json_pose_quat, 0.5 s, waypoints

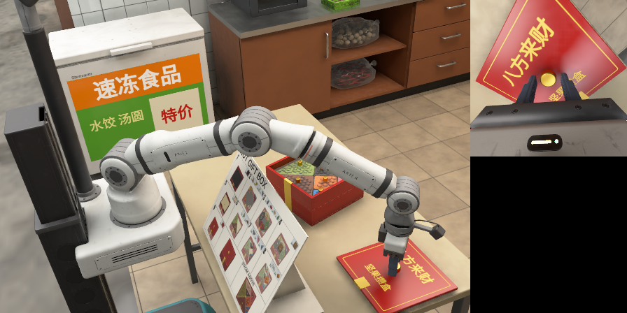R 637 -433 40, 0 0 -100, -71 -71 0, 44. Base. Camera 42 -1162 983, 23 81 -55, 94 -33 -9
{"arm": {"position": [0.637, -0.433, 0.040], "rotation": [0.000, 0.924, -0.383, -0.001], "gripper": 0.044}, "base": [0.000, 0.000, 0.000]}

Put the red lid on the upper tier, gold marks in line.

{"arm": {"position": [0.638, -0.433, 0.029], "rotation": [0.000, 0.924, -0.383, 0.000], "gripper": 0.004}}
